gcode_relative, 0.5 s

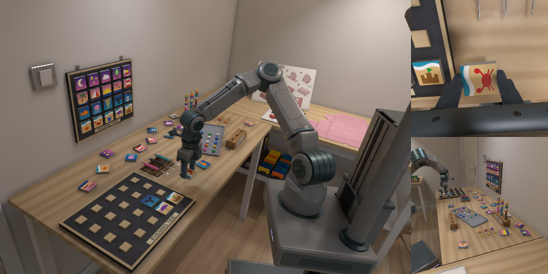R 489 -85 881, 1 0 -100, -41 -91 0, 49. Base. Camera 407 804 1536, 3 -88 -48, -99 -8 9

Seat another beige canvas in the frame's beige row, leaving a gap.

G91 G1 X39.3 Y94.9 Z8.9 A0.4 B-0.2 C-31.0 S43.4
